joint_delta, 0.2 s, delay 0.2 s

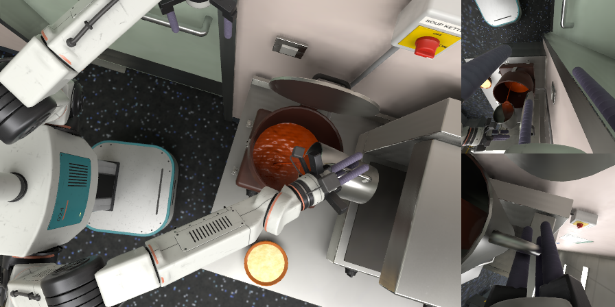R joints 144 -11 24 73 -46 9 64, 845 146 446, 81 53 -25, -36 79 51, 19. L joints 166 -18 -50 87 63 -120 -5, 456 419 524, 0 0 -100, 0 100 0, 116. Torso joints 787. Camera 552 52 1248, -1 10 -99, 99 11 1

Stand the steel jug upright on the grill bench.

R404603670415465309488481 L500500500500500500500500
